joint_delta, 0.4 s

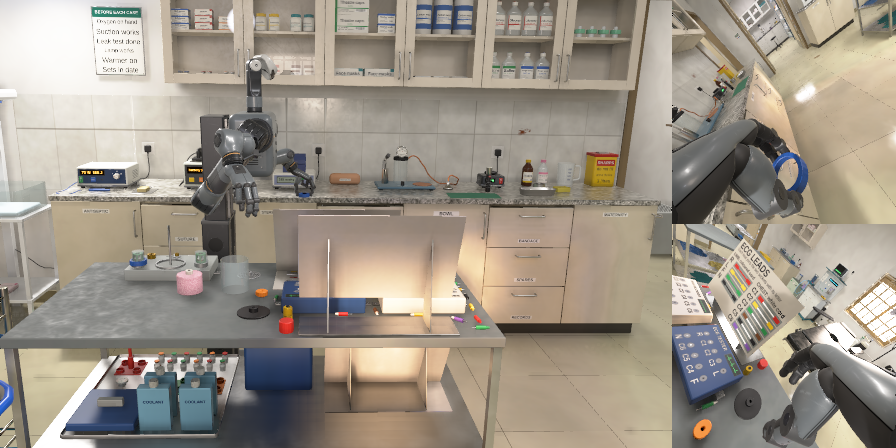R joints -33 23 78 128 43 -97 13, 82 -677 296, 0 -1 -100, 45 -89 1, 63, tips 16 7 123, 27 86 125, 6 86 124, -13 40 67. L joints -45 19 41 129 55 -66 -19, 236 545 115, 0 0 -100, -99 -16 0, 50, tips 17 -13 124, 27 -80 124, 6 -79 124, -14 -43 56. Torso joints 768. Base. Camera 276 -2321 656, 4 97 -24, 100 -4 2

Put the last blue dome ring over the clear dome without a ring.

R500500501500501500499499t500500500i501501500m500500500r500500500 L499499501501501500499485t501483498i501507499m499509498r500500500 B501500501
